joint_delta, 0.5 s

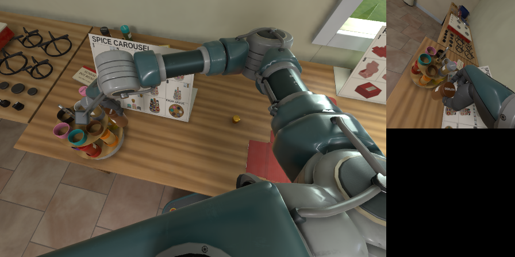R joints 70 21 -83 115 -135 72 -130, 443 132 266, 0 0 -100, 71 70 0, 23, tips 15 21 124, 14 71 125, 7 45 63, -10 43 56, -22 42 51. Torso joints 815. Base. Head -17 66. Camera 111 -20 733, 39 -12 -91, -30 -95 0

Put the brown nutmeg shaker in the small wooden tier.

R539371513337631418280484t500519495i503482495m500500500r500499501l500500500 B500500500 E501500
